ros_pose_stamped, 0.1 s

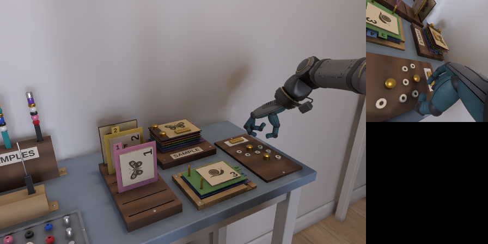R 515 -292 40, 0 1 -100, 80 60 0, 13, tips 14 21 90, 14 57 91, 6 37 62. Base. Camera 48 268 399, 77 -50 -40, -55 -84 -2
pose: {position: {x: 0.5146, y: -0.2918, z: 0.0405}, orientation: {x: -0.446, y: -0.895, z: -0.002, w: 0.003}}
gripper: {position: 0.0135}
thumb: {thumb_x: 0.0140, thumb_y: 0.0206, thumb_z: 0.0903}
index: {index_x: 0.0143, index_y: 0.0567, index_z: 0.0913}
middle: {middle_x: 0.0055, middle_y: 0.0367, middle_z: 0.0621}
base: {forward: 0.0000, left: 0.0000, turn_left: 0.000}

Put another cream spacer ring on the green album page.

pose: {position: {x: 0.5152, y: -0.2921, z: 0.0404}, orientation: {x: -0.445, y: -0.895, z: -0.001, w: 0.002}}
gripper: {position: 0.0126}
thumb: {thumb_x: 0.0142, thumb_y: 0.0218, thumb_z: 0.0902}
index: {index_x: 0.0143, index_y: 0.0573, index_z: 0.0912}
middle: {middle_x: 0.0055, middle_y: 0.0367, middle_z: 0.0618}
